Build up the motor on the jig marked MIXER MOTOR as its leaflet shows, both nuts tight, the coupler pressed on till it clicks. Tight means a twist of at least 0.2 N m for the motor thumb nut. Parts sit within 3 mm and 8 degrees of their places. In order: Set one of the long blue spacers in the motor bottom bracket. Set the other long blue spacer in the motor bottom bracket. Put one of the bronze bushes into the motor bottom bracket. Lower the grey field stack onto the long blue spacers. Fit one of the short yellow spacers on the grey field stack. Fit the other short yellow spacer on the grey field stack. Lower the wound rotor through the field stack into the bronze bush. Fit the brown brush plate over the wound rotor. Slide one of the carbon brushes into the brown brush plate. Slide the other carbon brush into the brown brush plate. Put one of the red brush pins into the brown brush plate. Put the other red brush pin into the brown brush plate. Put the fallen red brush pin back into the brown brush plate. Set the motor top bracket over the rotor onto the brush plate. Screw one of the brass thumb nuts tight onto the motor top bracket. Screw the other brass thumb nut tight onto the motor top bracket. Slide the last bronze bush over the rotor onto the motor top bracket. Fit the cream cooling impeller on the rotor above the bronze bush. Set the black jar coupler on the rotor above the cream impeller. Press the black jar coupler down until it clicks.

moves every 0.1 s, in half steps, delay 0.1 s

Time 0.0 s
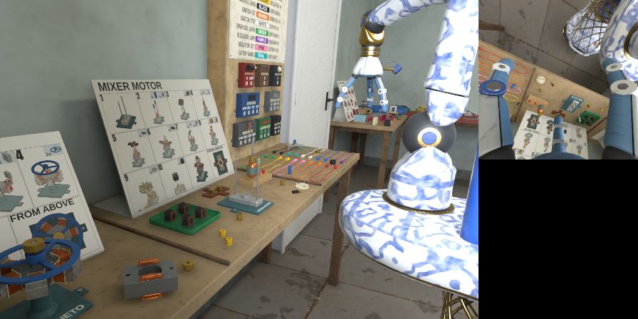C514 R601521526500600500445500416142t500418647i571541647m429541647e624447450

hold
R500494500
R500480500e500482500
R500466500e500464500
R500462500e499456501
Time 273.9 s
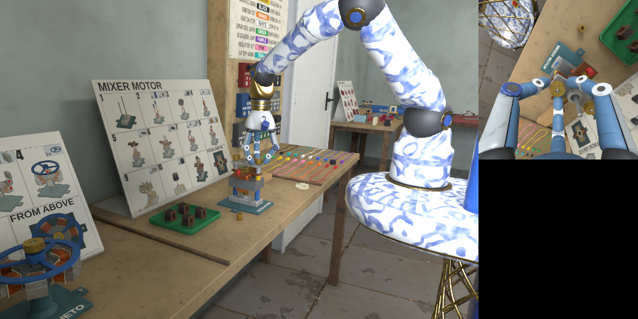C514 R517562502500600499407500536032t500476646i521512647m479511647e564462447

R501500502502422499500m500501500e512486521
R500500500502450499500
Rm500501500
R500498500
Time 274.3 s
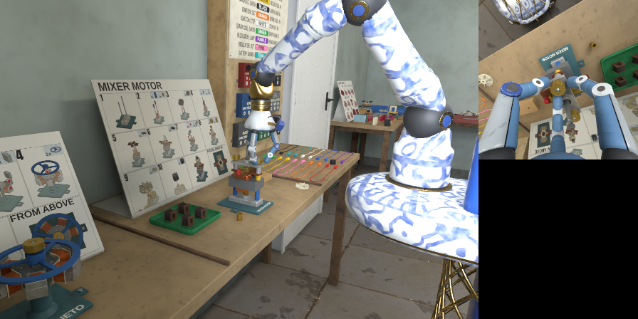C514 R517562502500600500400500492032t500476646i521512647m479511647e566459451

hold
Rm501502500
hold
Rt500504500i495497500m505499500
hold
Rt500504500i495497500m505498500
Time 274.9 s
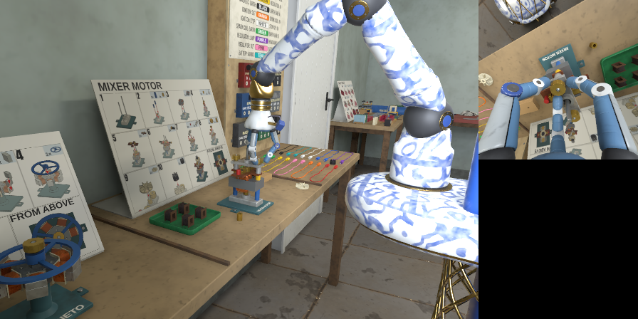C514 R517562502500600500400500491031t500477646i520512647m479511647e566459451

Rt500505500i495497499m505497499
Ri495497500m505497500
R500500500t500499500i499499499
Rt500504498i494496497m505497498
Rt500512494i484490490m514492491
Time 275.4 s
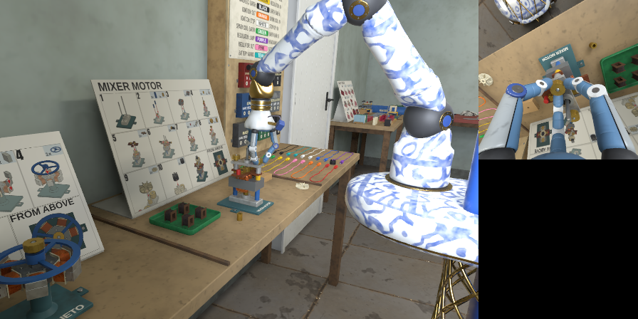C514 R517562502500600500400500491021t500480647i516509648m485509648e566459451

Rt500519490i477487485m521488485
Rt500515493i482489489m517490489
R500498500498512501500
R500498500498534501500
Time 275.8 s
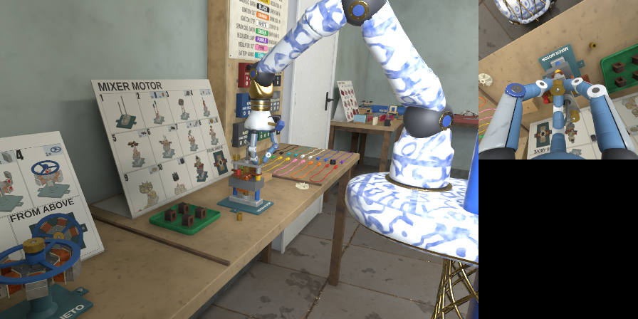C514 R517562502500600500400500492017t500482646i514509646m487508646e566459451

R500498500500550500500
R502498499500556500500m514489491e490514478
R502498499501558502500t500516493i479490488m516486489
R500498497501558502500t500518491i475490485m516483487
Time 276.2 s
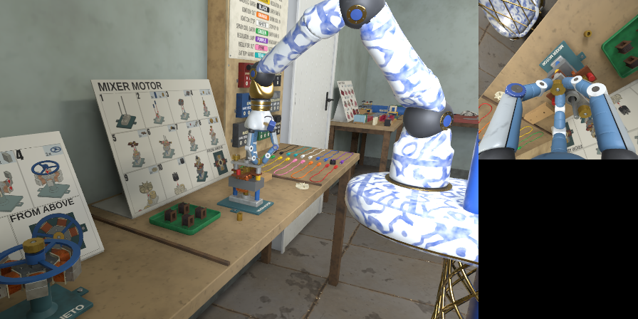C514 R517562502500600500404500527018t500482646i516506646m489511646e565461449

R500498497500558500500t500520490i472490483m518481485
R499498496498558501500m517480485
R499498496498550501500
R498498497500536500500i472491483m517479485e493512485
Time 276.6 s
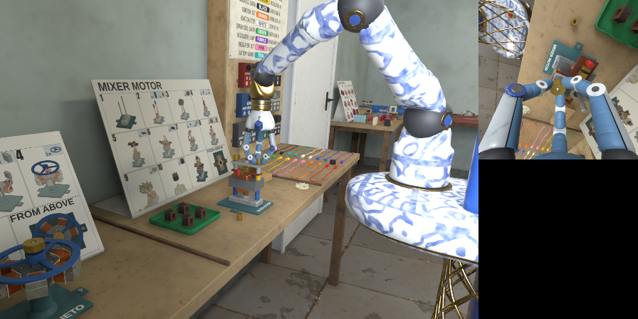C514 R517562502500600500423500564017t500482646i516506646m489511645e563463445

R498498497500524500500
R498498497500520500500i472492483m516477485
R498498497500520500500
R500500500500494500500i471493483m515476485
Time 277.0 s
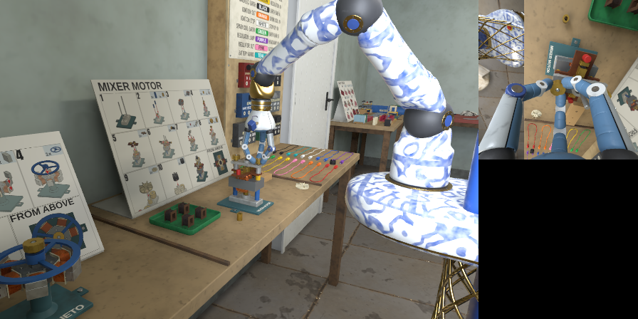C514 R517562502500600500435500576017t500482646i516506646m489511645e562465444

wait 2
Rt501520489m515476484
hold
Rt500511495i484494492m509486492
Rt500501500i498500500m501499500
Rt500499500i501500500m499500500
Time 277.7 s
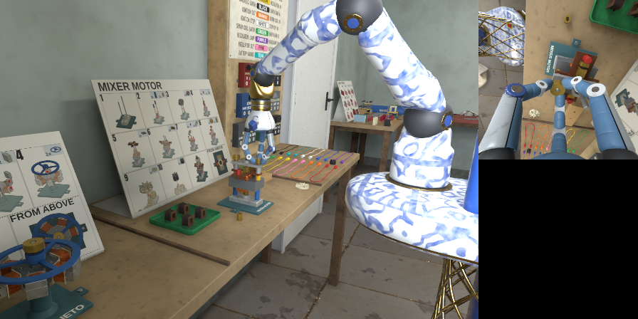C514 R517562502500600500431500573017t500482646i515506646m488510646e562465444

Rt500499500i501501500m499501500
Rt500498499i501502499m498500499
Rt500498500i501502500m498500500
Rt500498500i501502500m497500500
Ri501501500
Rt500501500m499500500
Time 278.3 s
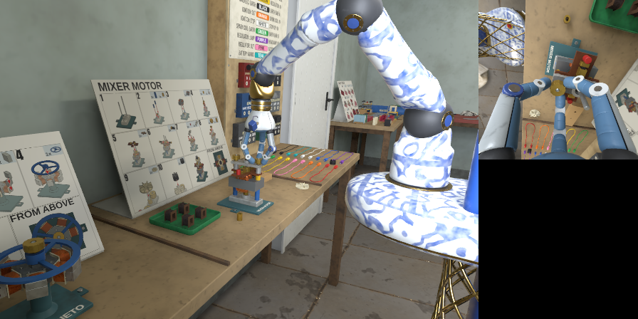C514 R517562502500600500432500573025t500478646i518508647m485512646e562465444

Rt500501500i501502500m497500500
Rt500501500
Rt500499500i501502500m497499500
Rm498499501
R500488500i501501500m498499501
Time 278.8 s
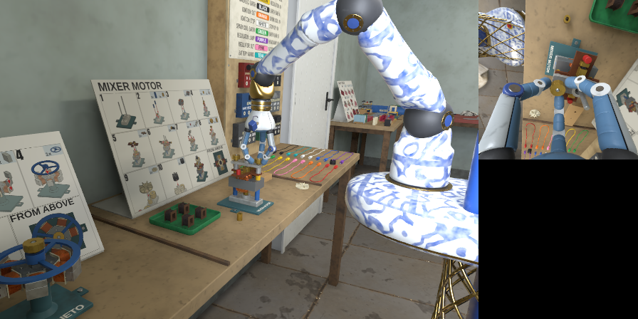C514 R517562502500600500432500573027t500478646i519510647m482512646e562465444

R500468500t500499500
R497452490500502500500m499500500
R486448470500506500500
R476470450500512500500e512504467
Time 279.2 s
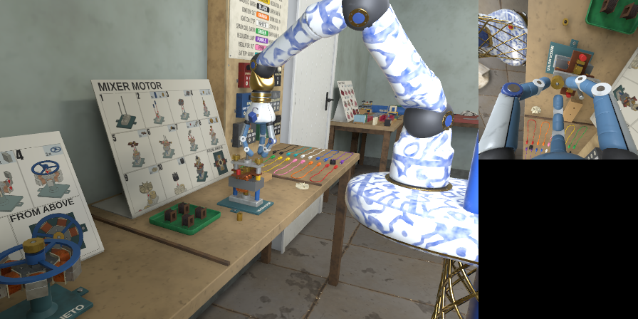C514 R516555501500600500433500574029t500477646i520511647m480511647e565463444

R466510435500516500500e496522457
R464546429500520500500e485536456
R465562431500522500500
R468572438500520500500
